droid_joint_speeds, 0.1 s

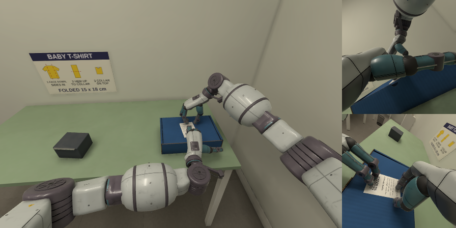R joints 90 30 -48 65 87 -81 -57, 879 -178 875, 0 0 -100, 19 98 0, 25, tips 21 35 153, 30 81 155, 6 81 155. L joints 83 16 -90 100 143 82 -85, 768 -162 853, 81 -5 -59, -59 1 -81, 49, tips 144 -8 84, 30 -77 155, 6 -78 155. Torso joints 413. Base. Head -5 35. Camera 231 -8 1382, 82 -7 -57, -9 -100 0

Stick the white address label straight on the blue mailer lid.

[-0.01, 0.00, 0.00, -0.01, 0.00, 0.01, -0.01, 0.78, 0.000, 0.000, 0.000, 0.000, 0.000, 0.000, 0.000, 0.000, 0.000, 0.00, 0.02, 0.00, 0.01, 0.00, -0.01, 0.00, 0.62, 0.019, -0.019, -0.029, 0.000, 0.000, 0.000, 0.000, 0.000, 0.000, 0.000, 0.000, 0.000, 0.00, 0.00, 0.00]
